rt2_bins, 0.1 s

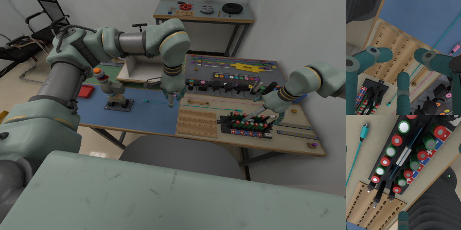R 443 -363 137, 8 0 -100, -100 -2 -8, 142, tips 0 -82 147, 70 40 147, -70 40 147. L 404 55 221, 0 0 -100, 50 87 0, 33, tips 0 24 146, 21 -12 146, -22 -13 147. Base. Camera 93 8 616, 51 8 -86, 14 -99 0

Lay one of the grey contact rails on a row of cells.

0 128 126 128 128 128 128 2 128 134 128 124 126 128 133 125 128 128 128 128 128 128 128 195 128 128 128 128 128 128 128 128 128 128 128 128
